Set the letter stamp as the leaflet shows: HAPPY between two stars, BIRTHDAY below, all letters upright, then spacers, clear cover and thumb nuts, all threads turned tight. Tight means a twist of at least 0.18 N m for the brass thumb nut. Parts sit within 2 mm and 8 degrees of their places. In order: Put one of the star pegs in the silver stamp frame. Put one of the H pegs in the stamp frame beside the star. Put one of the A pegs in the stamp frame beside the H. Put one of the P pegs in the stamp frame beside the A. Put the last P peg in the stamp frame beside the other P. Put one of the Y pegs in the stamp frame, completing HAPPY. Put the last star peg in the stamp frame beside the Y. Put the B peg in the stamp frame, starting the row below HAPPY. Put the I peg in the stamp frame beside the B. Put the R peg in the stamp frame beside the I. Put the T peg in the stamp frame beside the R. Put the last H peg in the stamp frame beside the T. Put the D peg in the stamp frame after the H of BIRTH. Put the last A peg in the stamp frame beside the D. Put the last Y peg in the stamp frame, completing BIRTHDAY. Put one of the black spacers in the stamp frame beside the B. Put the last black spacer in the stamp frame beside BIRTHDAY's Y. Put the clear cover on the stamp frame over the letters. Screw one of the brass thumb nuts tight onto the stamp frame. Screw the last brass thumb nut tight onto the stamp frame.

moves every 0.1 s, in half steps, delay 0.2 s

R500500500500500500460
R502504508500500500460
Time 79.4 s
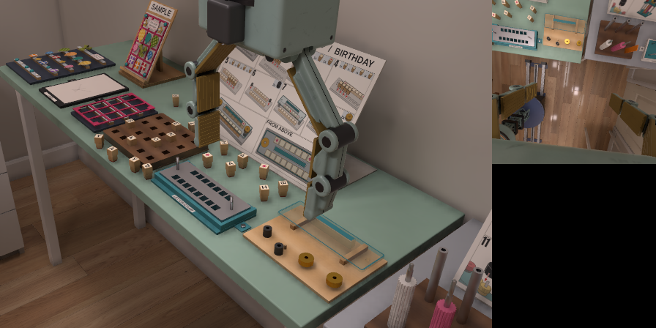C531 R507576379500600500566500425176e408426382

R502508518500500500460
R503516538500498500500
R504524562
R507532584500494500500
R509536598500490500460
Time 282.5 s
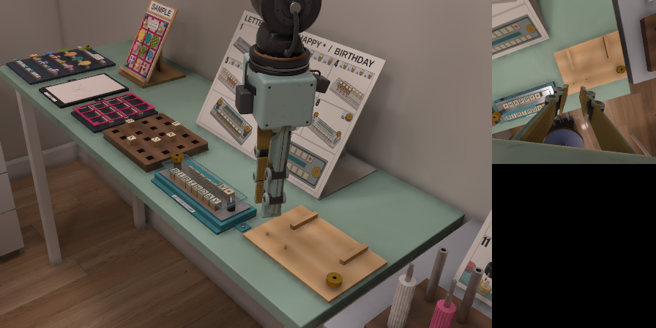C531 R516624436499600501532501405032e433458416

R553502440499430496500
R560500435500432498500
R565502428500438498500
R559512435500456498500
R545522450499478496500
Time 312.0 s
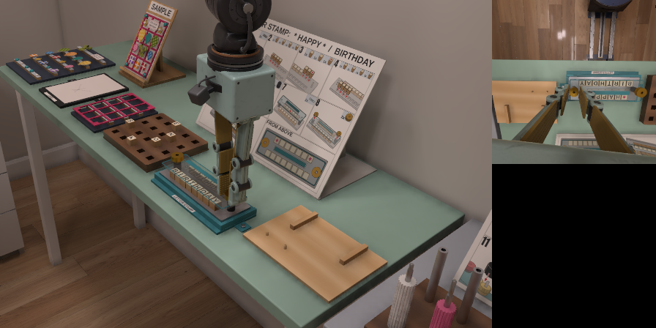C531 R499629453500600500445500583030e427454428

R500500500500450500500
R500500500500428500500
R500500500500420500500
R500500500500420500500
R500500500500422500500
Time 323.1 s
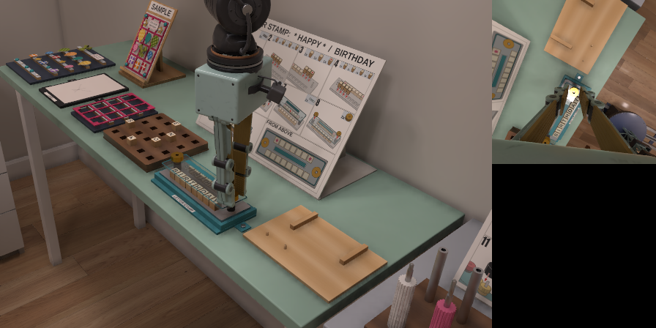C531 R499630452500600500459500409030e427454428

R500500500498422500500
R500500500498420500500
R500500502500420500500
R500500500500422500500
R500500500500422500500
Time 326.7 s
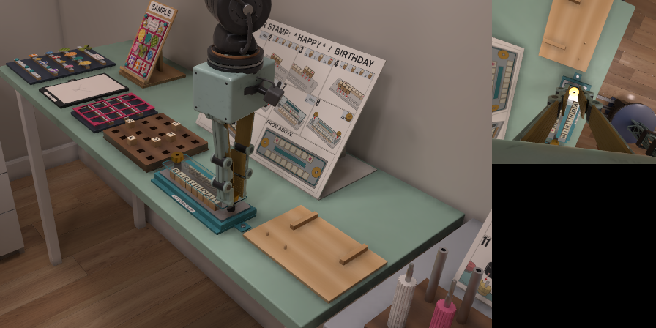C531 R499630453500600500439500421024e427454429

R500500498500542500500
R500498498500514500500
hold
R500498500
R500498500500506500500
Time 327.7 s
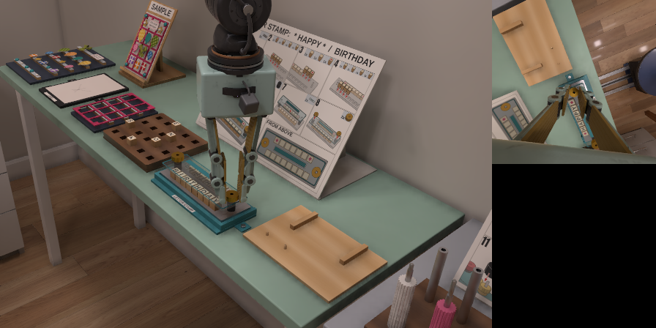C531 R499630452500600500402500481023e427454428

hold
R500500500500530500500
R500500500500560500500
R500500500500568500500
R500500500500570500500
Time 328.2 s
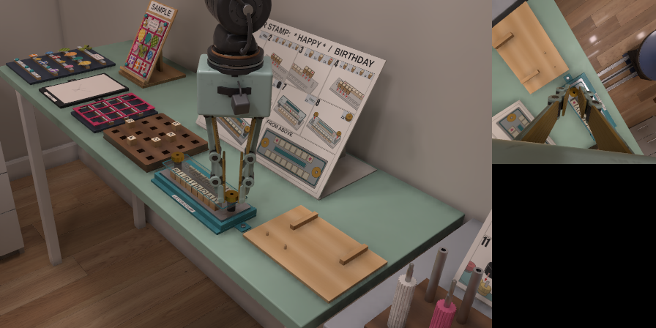C531 R499630452500600500400500506023e427454428

R500500500500570500490
R500500500500564500490
R500500500500540500490
R500498500500514500500
hold
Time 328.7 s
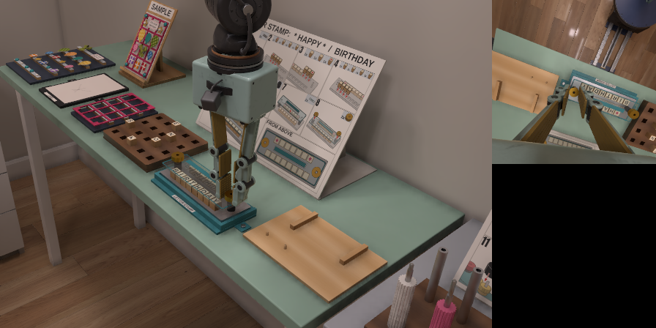C531 R499630452500600500422500562024e427454428

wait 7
R500496500500500500510
R500496500500500500508
hold
hold
R500494500
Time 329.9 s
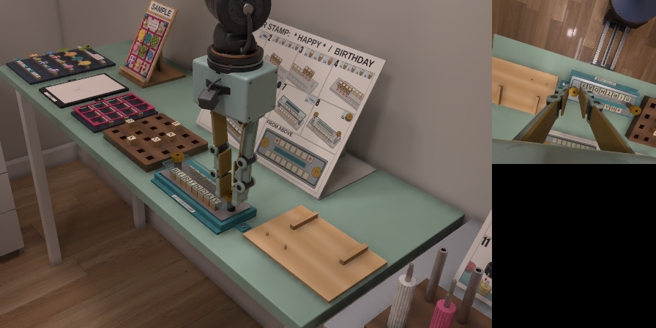C531 R499629452500600500423500564032e427454428

R500482500
R500460498500492500500
R497436496500480500500
R490422492500462500500
R481422485500440500500
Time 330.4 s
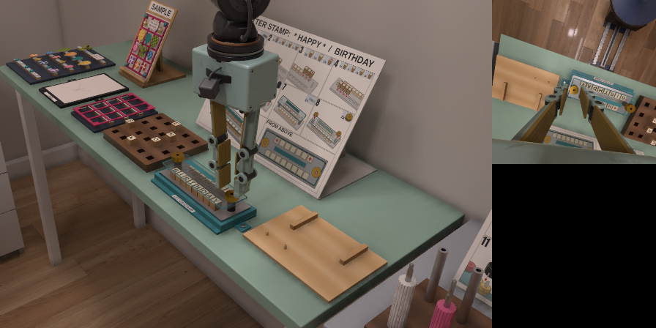C531 R499623452500600500420500561032e425451428

R476430480498428502500
R471436475498426502500
R471446475498438502500
R478458480498460502500
R484472489499478504500
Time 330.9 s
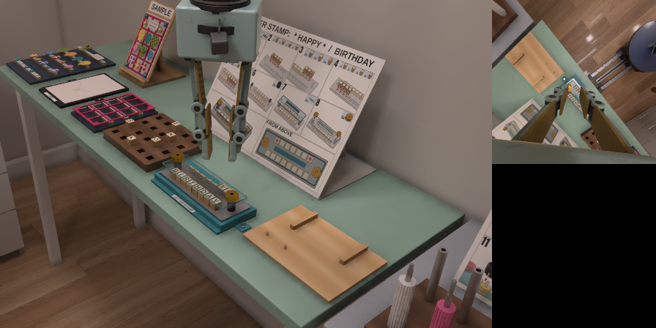C531 R493604448501600500401501511032e413436422

R491484494499490504500
R495490495
hold
hold
R500502500500500500500
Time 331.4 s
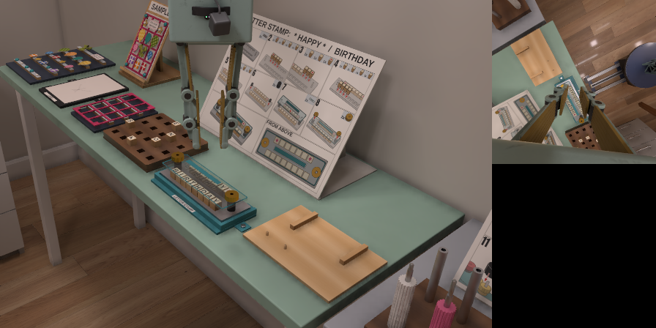C531 R489597444500600500401500489032e408430419

R500500500
hold
hold
hold
hold
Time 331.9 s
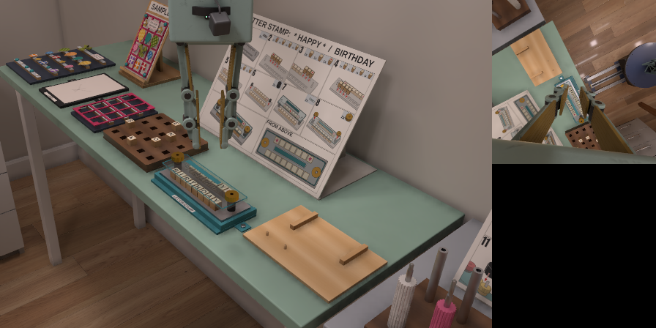C531 R489597444500600500401500490032e408430419

hold
hold
hold
hold
hold
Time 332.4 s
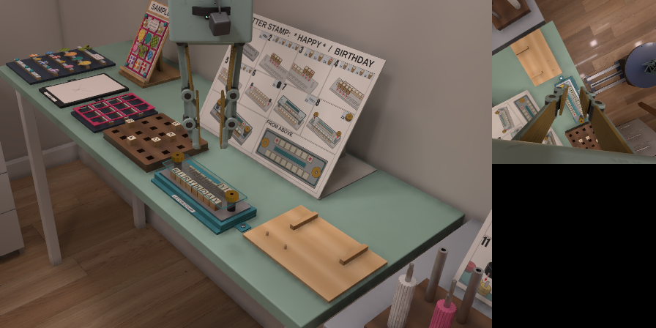C531 R489597444500600500401500490032e408430419

done
